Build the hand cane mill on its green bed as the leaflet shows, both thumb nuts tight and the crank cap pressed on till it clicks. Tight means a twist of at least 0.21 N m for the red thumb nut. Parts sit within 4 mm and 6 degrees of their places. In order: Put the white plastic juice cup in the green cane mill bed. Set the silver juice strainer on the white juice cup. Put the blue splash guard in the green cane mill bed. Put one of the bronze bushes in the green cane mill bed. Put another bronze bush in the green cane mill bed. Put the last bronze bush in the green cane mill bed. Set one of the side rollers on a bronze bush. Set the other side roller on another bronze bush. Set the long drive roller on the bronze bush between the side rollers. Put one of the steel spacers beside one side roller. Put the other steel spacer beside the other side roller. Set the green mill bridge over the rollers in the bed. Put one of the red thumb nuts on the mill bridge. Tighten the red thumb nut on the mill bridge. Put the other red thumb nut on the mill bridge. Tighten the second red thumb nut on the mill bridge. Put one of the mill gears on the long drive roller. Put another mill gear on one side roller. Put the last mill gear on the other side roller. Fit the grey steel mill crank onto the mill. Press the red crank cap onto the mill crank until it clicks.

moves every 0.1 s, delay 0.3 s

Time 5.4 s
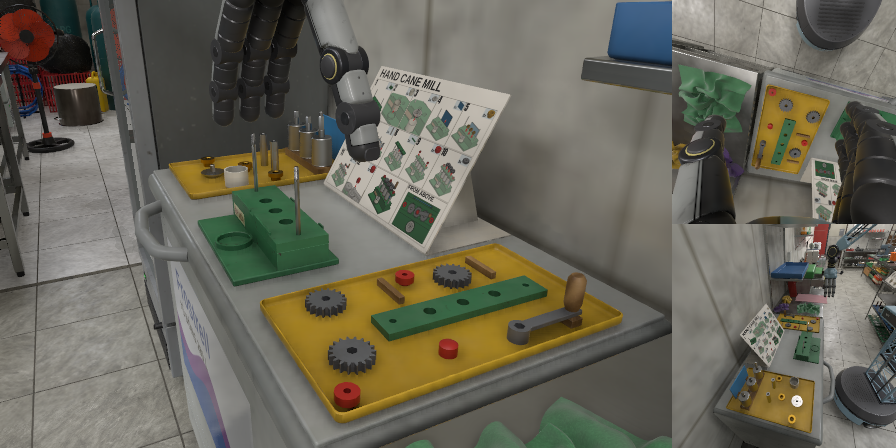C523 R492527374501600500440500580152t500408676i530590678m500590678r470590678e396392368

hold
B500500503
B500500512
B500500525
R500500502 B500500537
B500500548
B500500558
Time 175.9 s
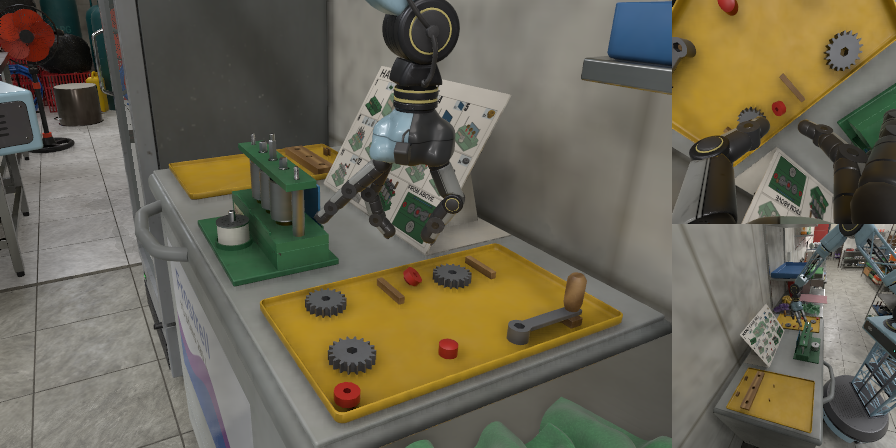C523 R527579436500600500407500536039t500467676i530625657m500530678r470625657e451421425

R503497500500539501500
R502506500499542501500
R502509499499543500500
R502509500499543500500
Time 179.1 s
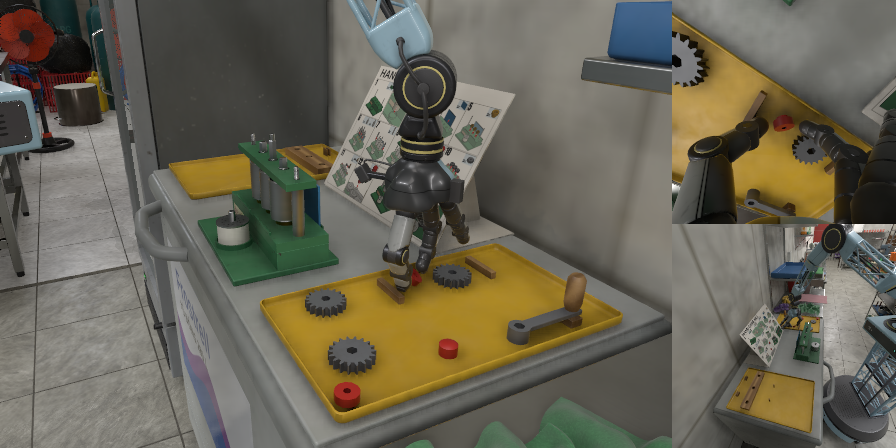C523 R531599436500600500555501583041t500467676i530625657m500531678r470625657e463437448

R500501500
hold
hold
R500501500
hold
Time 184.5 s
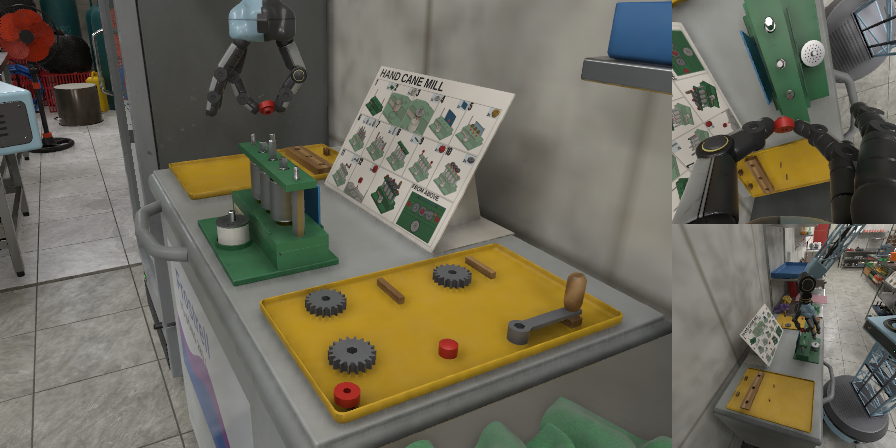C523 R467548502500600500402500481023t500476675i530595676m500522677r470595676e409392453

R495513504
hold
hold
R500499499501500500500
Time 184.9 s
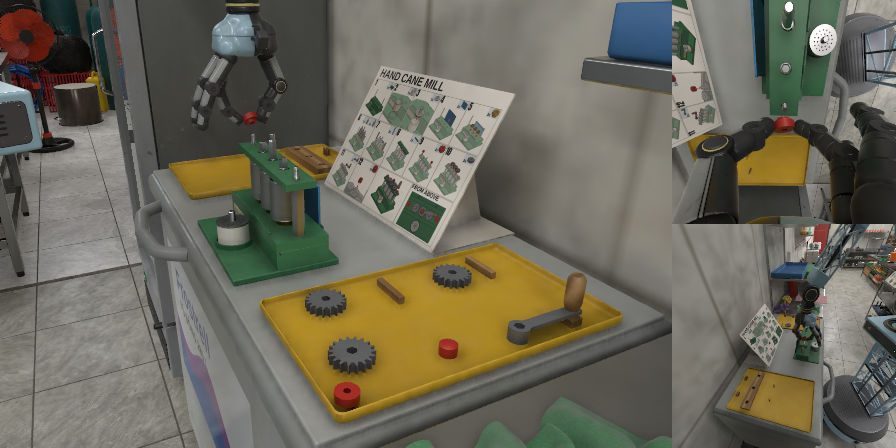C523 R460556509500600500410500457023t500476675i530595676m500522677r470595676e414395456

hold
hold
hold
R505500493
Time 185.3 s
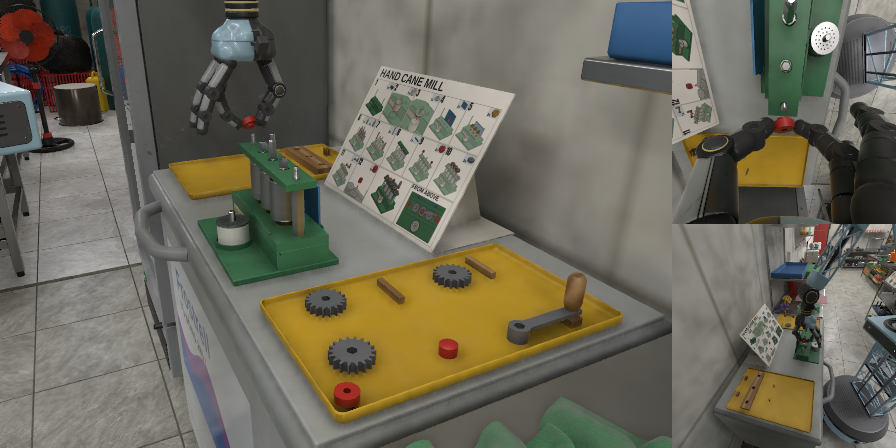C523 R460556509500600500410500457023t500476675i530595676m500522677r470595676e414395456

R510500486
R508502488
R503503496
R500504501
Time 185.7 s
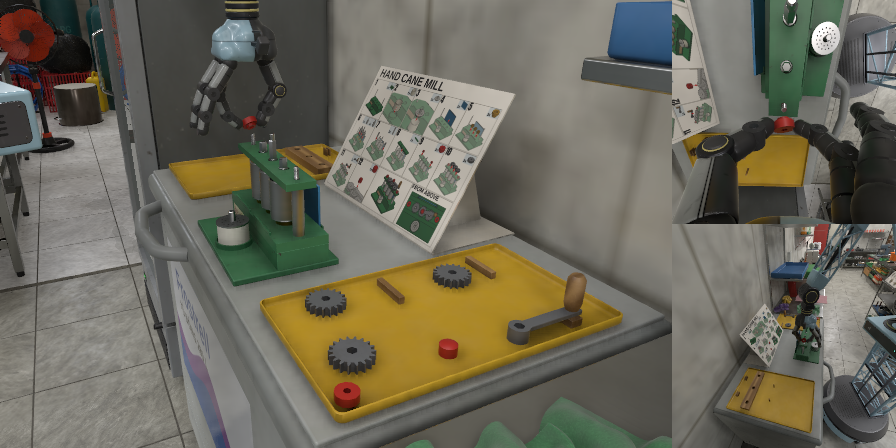C523 R460556508500600500409500457023t500476675i530595676m500522677r470595676e414395455

R500504501
R500503499
hold
hold
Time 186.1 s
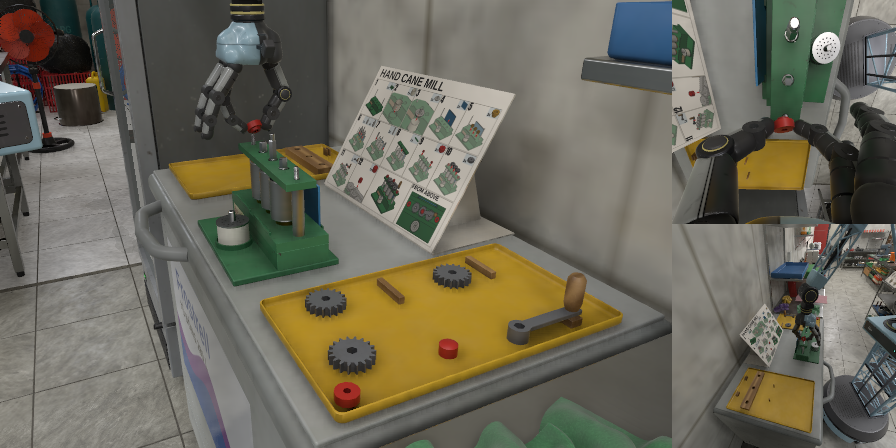C523 R462558505500600501409500457023t500476675i530595676m500522677r470595676e416396454

R500499499
R500496499
R500496500
hold
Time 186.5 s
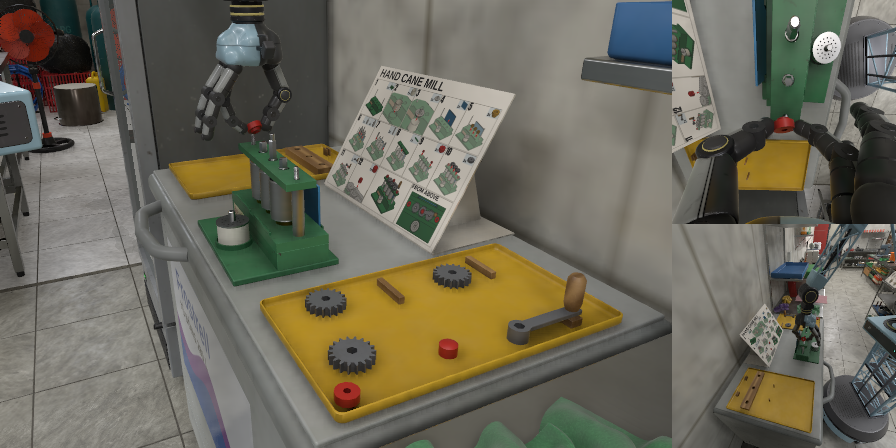C523 R463558505500600501410500457023t500476675i530595676m500522677r470595676e416396454

hold
hold
hold
hold
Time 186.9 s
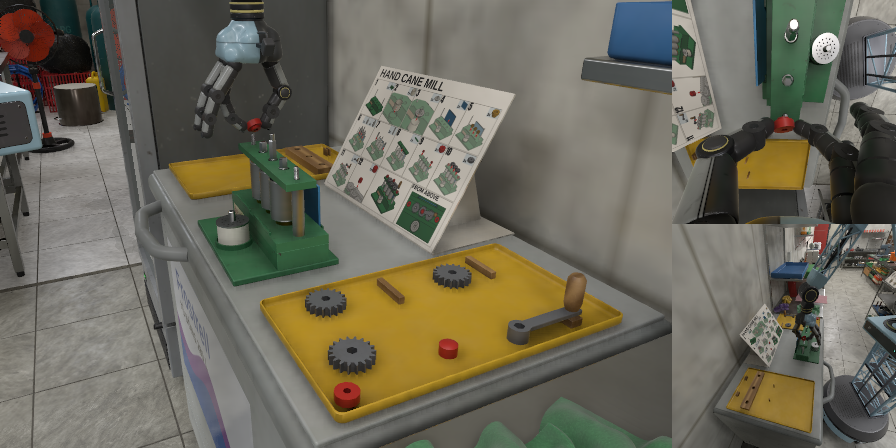C523 R463557505500600501409500458023t500476675i530595676m500522677r470595676e415395454

hold
R500491500
R500483501
R498483507
R497491516
R495498530
R492503541
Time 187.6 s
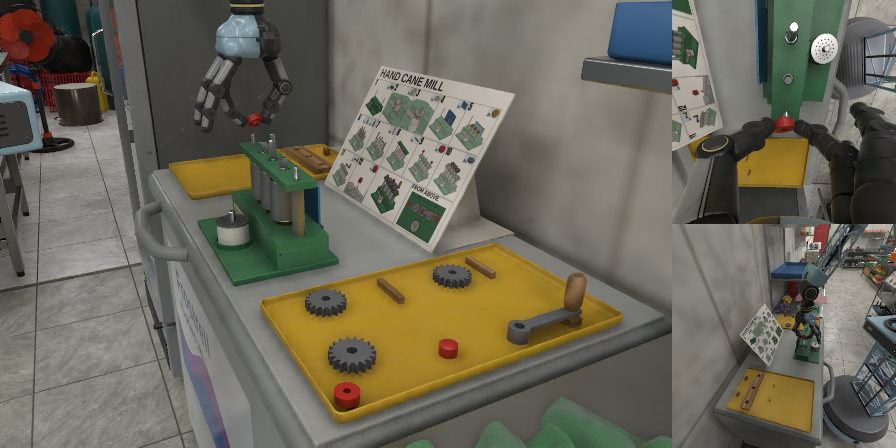C523 R462552505500600501409500457023t500476675i530595676m500522677r470595676e412393452

R490508547502500502500
R490512548505500503500
R492517545507500505500
R493521541510500507500e531521510
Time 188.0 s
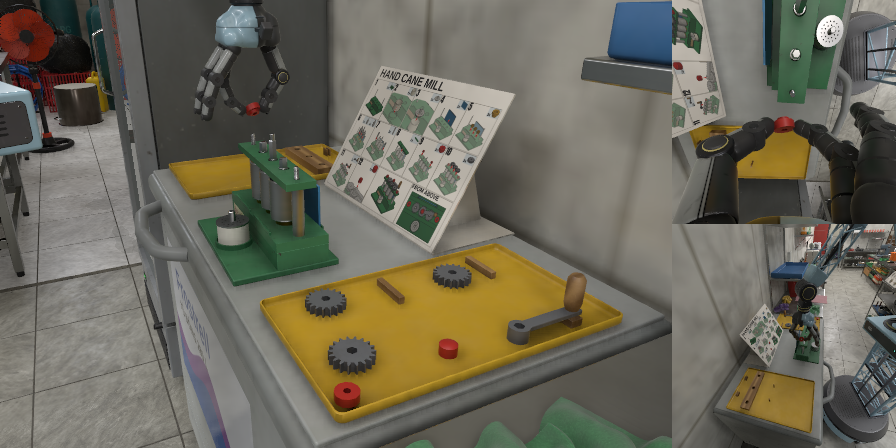C523 R460552519500600501409500457023t500476675i530595676m500522677r470595676e415396460

R494526538512500509500
R495530533514500510500
R495531530515500510500
R496530527515500510500
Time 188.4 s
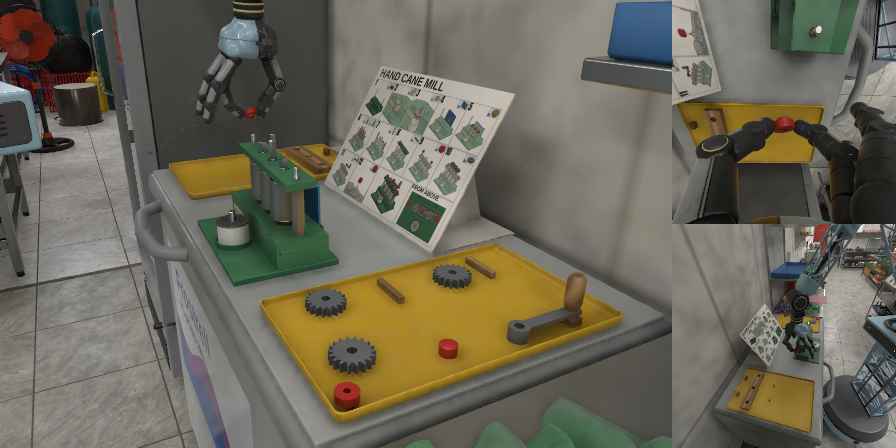C523 R456560538491599511410497457023t500476675i530595676m500522677r470595676e427405465

R496528526514500509500e549543483
R497527524514501509500e546545482
R496528522513501509500e546550481
R497531520512500508500
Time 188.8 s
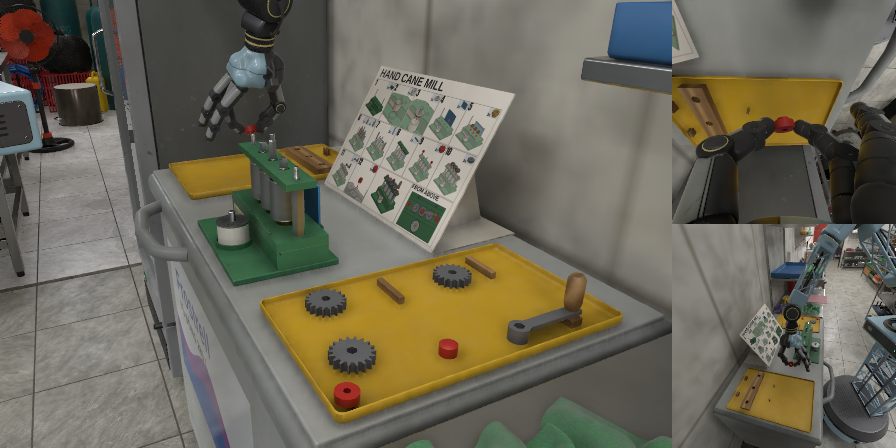C523 R454572551478593529411492456023t500476675i530595676m500522677r470595676e448421460

R498533517510500506500
R499534512507501504500e534554483
R498532506505501503500e528549484
R500527502e520539488
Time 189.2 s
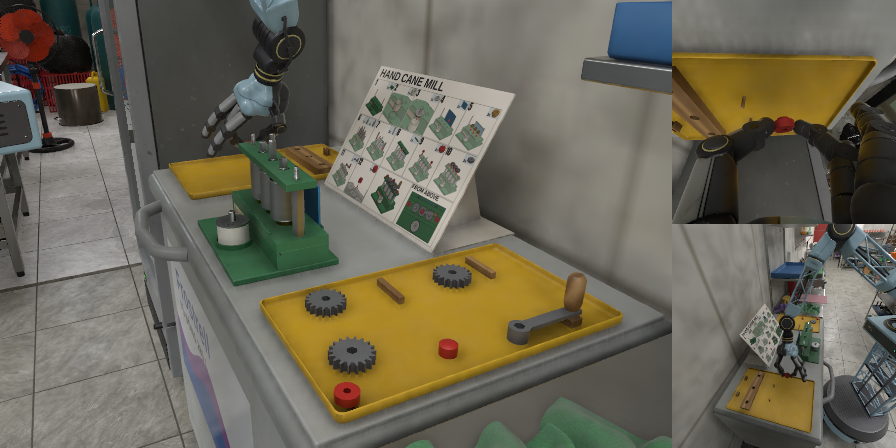C523 R452585561467584543412489455023t500476675i530595676m500522677r470595676e465442455

R500520500e512526492
R500515500e508518495
R500510499e505512497
hold
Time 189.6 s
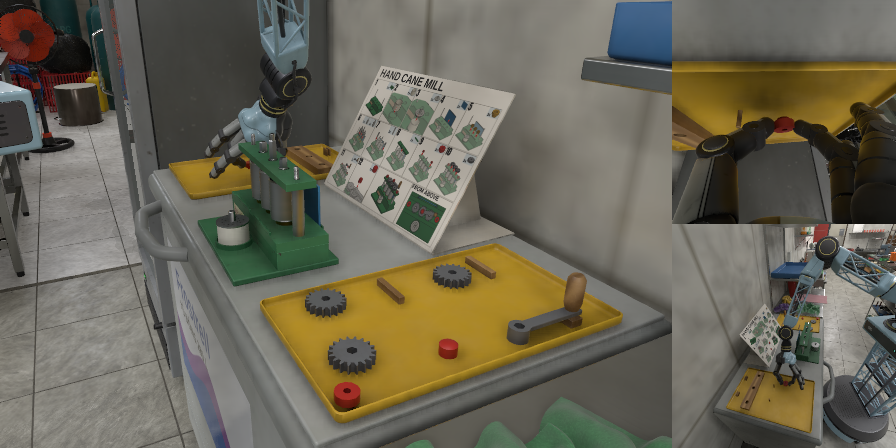C523 R451597564464580548412488454023t500476675i530595676m500522677r470595676e473459451

R500501500
hold
hold
R500501500500499500500t500510497m500483494
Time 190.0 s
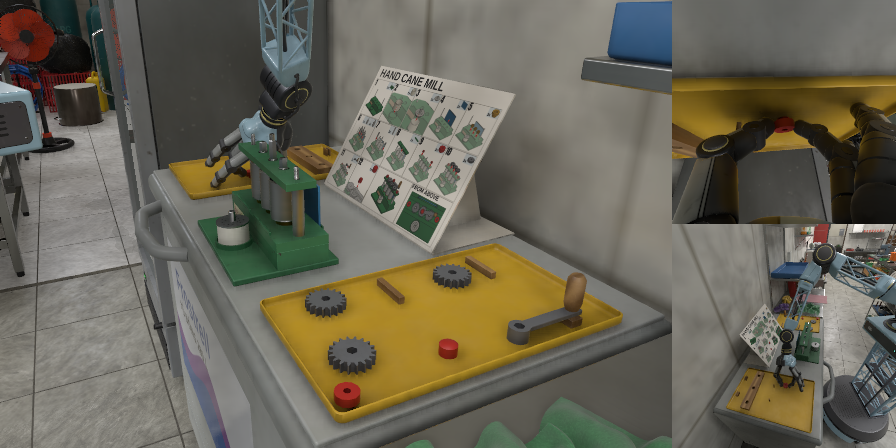C523 R451600564465580548412489455023t500476675i530595676m500522677r470595676e475462450

Rt500502499m500496499e502504498
R500501500500500500500t500499500m500500499
Rm500500499e502504497
Rt500498500e502505496
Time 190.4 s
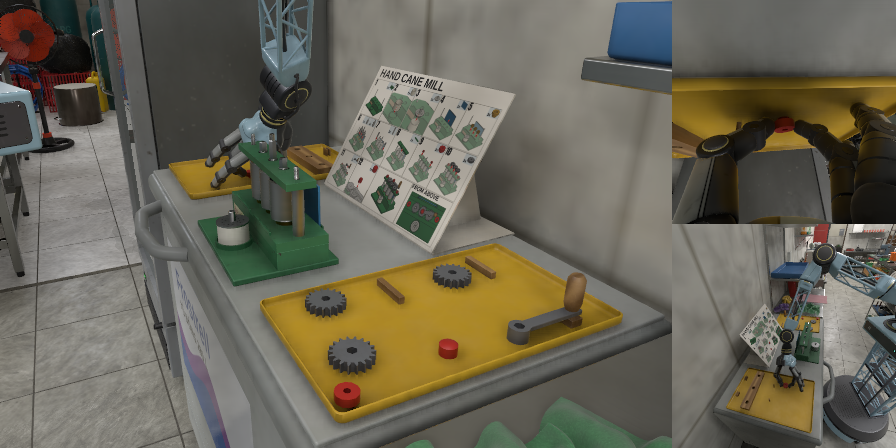C523 R452600564465580548412489454023t500476675i530595676m500523678r470595676e475462450

Rm500499500e502505496
R500499500t500495500m500502500e502504496
R500496500t500491501i500512494m500505500r500512494e501502495
R500491500t500491501i500520489m500506500r500520489e501500491
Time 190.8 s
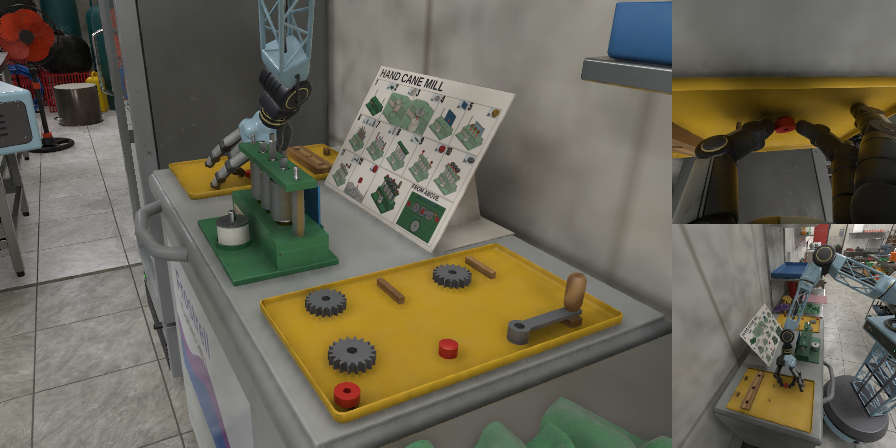C523 R451600564465580549412489454027t500476675i530595676m500526678r470595676e476464448

R500485500499500500500t500495501i500520488m500503500r500520488e499494492
R500482500496500497500i500516489r500516489e491478506
R499483501493500495500i500511491r500511491e482463523
R497487502488500491500i500507494r500507494e472452542
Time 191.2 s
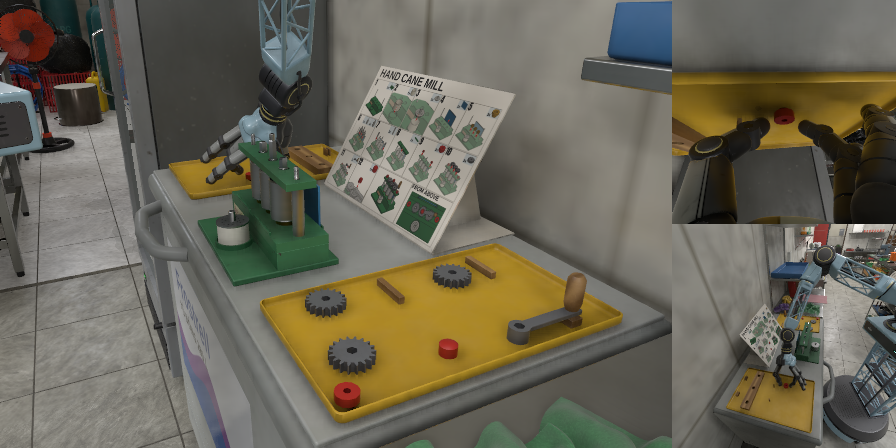C523 R452597564465580548412489455040t500467676i530613667m500531678r470613667e476463445

R498490503483500488500i500503497r500503497e464450554
R498492503481499486500i500505496r500505496e460455558
R498492503480499486500e459463556
R498491503480500485500i500503497r500503497e462472552
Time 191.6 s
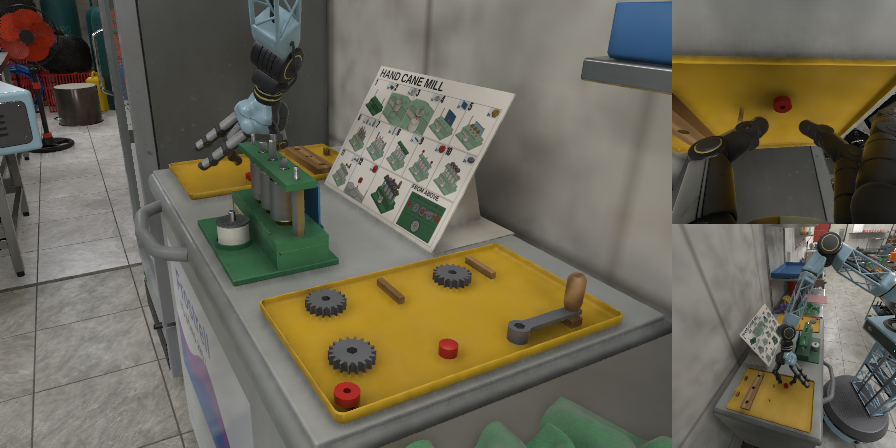C523 R451591564475590535411492456041t500467676i530621660m500531678r470621660e466446459

R498492503482500486500
R499494503484500488500
R500496502489500492500
R499498501
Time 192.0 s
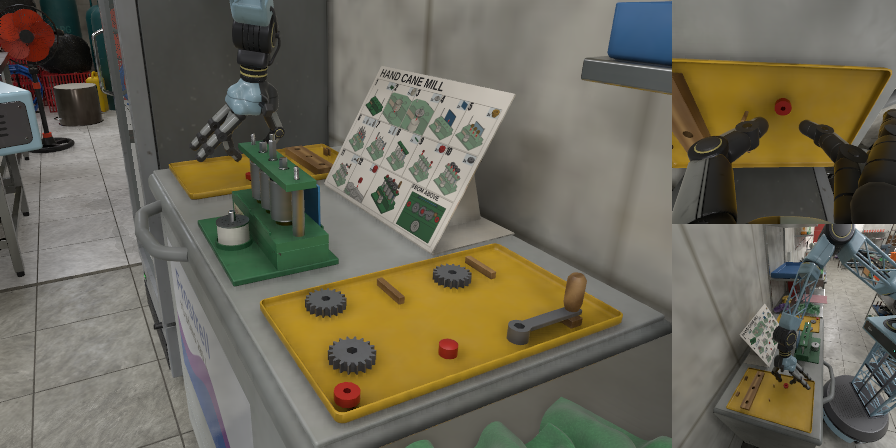C523 R451588565493599510410497457041t500467676i530625657m500531678r470625657e451434480

hold
hold
hold
hold
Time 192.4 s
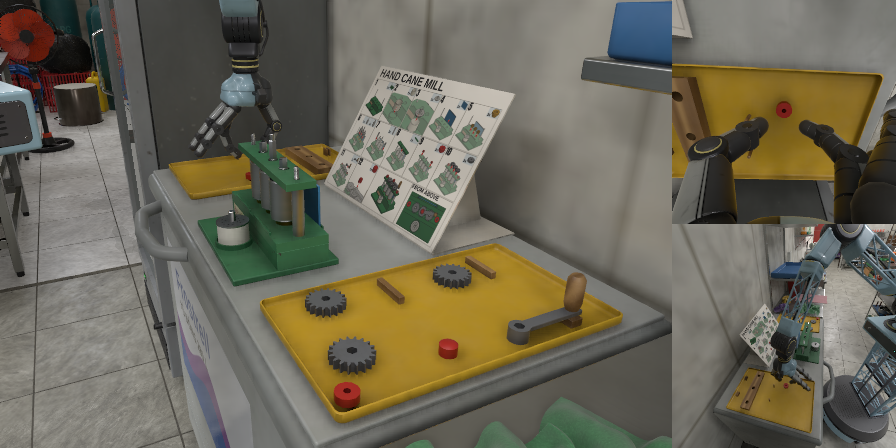C523 R450587565499600500410499457041t500467676i530625657m500531678r470625657e445432487

R501500499
R501500499
hold
hold
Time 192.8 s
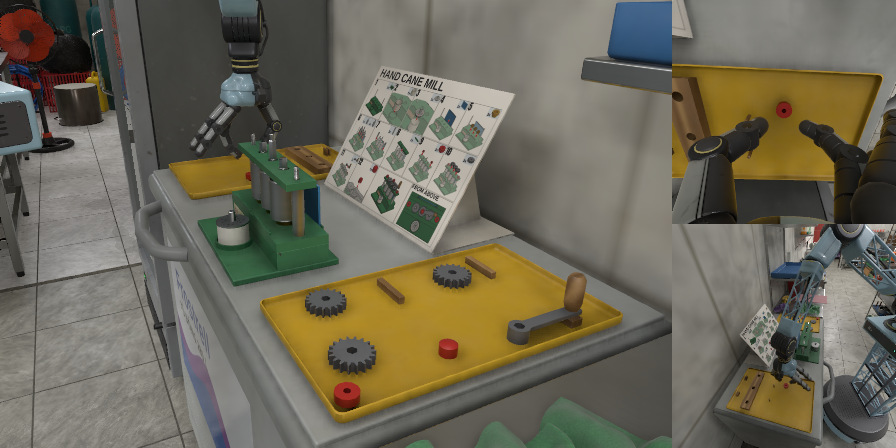C523 R450587565499600500410499457041t500467676i530625657m500531678r470625657e445432488

R499511499500500499500
R499523499
R499527500
R500524500
R500519499
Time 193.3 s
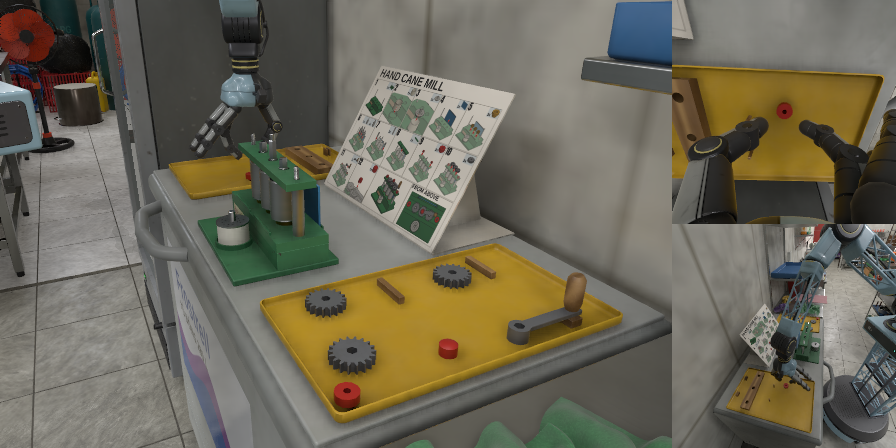C523 R450590565500600500410500457041t500467676i530625657m500531678r470625657e446434490

R499515499
R499508500
hold
hold
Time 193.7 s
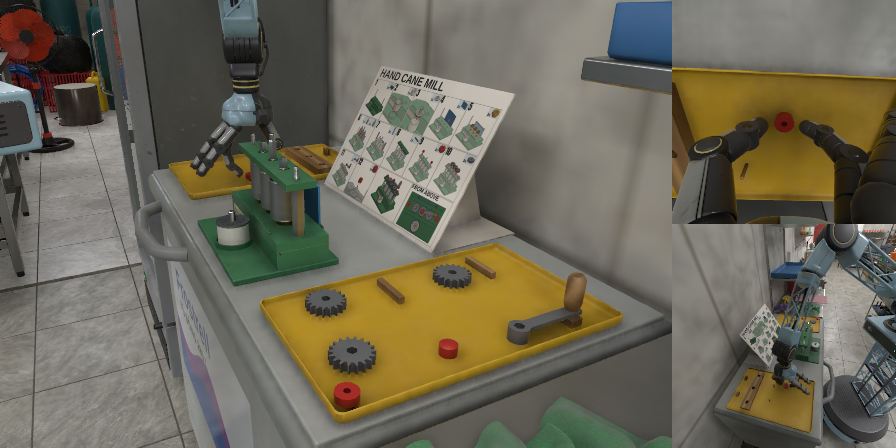C523 R451600565500600500410500457041t500467676i530625657m500531678r470625657e447440494

R500501500
hold
hold
R500502500
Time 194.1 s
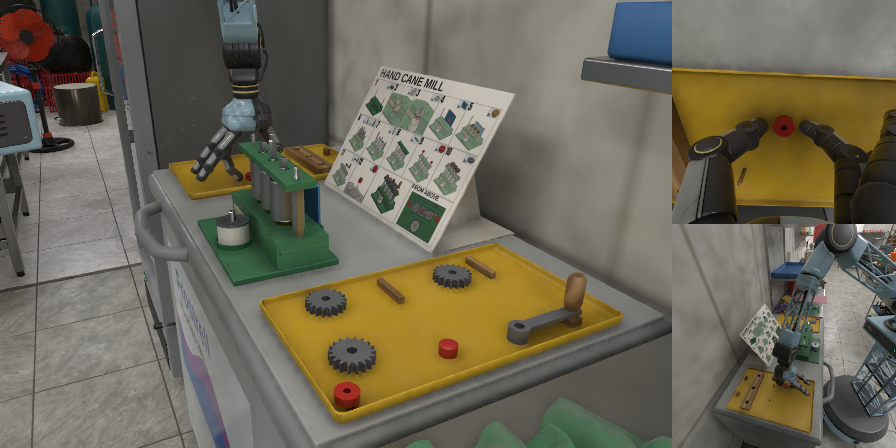C523 R450601565501600500410501457041t500467676i530625657m500531678r470625657e447440494

hold
R500503500m500500501
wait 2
R499501500
R499500500
R499501501
R499502501m500501500
hold
Rm500502500
hold
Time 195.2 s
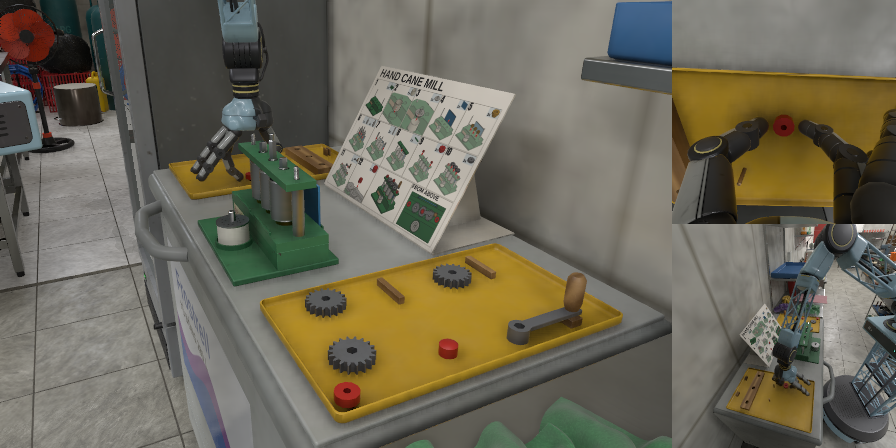C523 R450601565500600500410500457040t500467676i530625657m500530678r470625657e447440494

hold
Rt500503500m500497500
R499502500t500507500m500493500
Rt500510500m500490500
Rt500512500m500489500
Rt500512500m500490500
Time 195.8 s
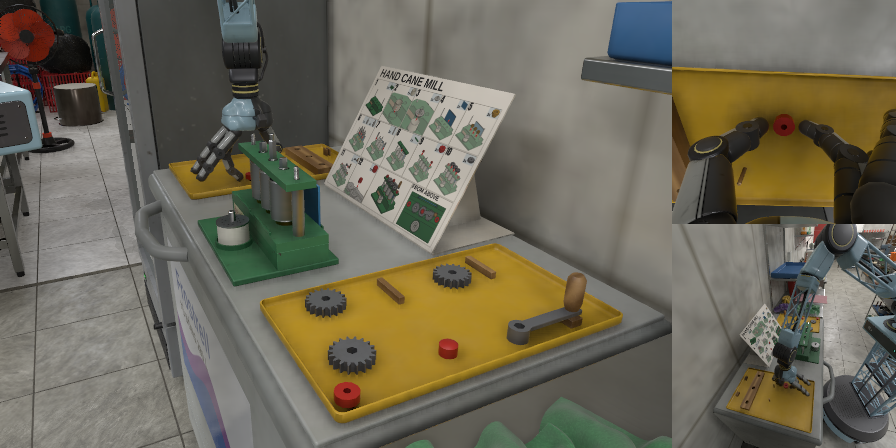C523 R450601565501600500410501457036t500469676i530625657m500528678r470625657e447440495

Rt500505498i500497502m500492497r500497502
Rt500510495i500493506m500482492r500493506
Rt500515493i500493506m500474488r500493506
Ri500492506m500476490r500492506
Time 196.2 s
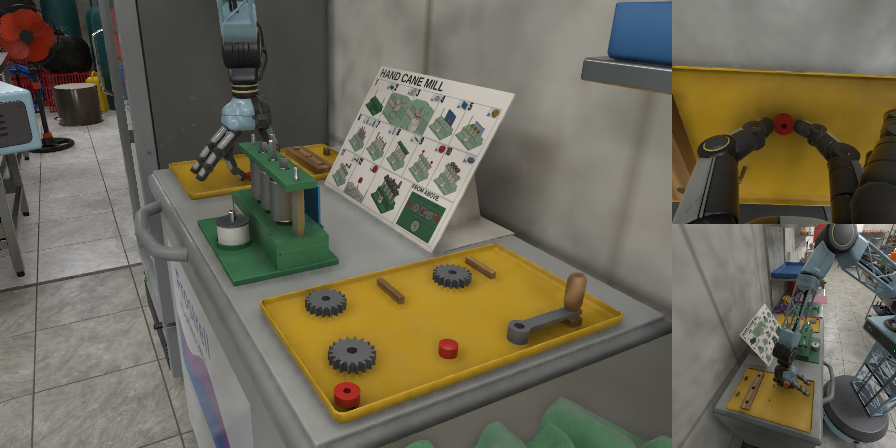C523 R450600565501600500410501457024t500475677i530624657m500522679r470624658e446439495

Rt500517494i500492506m500475490r500492506
R499500499i500492505r500492505
R499492499i500492505r500492505
R500483499i500492505r500492505
